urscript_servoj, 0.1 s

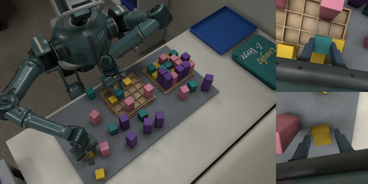R joints 106 43 -112 87 -78 80 -152, 520 -247 44, 0 0 -100, 23 -97 0, 57. L joints 129 11 -112 131 -88 68 -58, 324 26 83, 38 4 -93, 12 -99 0, 37. Torso joints 247. Base. Camera 900 -227 1075, -45 29 -85, 53 85 1
servoj([1.8482, 0.7488, -1.9539, 1.5184, -1.3545, 1.3900, -2.6578]) # right
rq_move(123) # right
servoj([2.2477, 0.1991, -1.9515, 2.2843, -1.5346, 1.1817, -1.0139]) # left
rq_move(169) # left
set_torso([0.247])
set_base([0.000, 0.000, 0.0000])

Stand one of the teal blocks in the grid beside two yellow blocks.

servoj([1.8377, 0.7487, -1.9564, 1.5190, -1.3613, 1.3786, -2.6561]) # right
servoj([2.2381, 0.1926, -1.9612, 2.2861, -1.5506, 1.1761, -1.0011]) # left
rq_move(254) # left
set_base([0.000, 0.000, 0.0001])
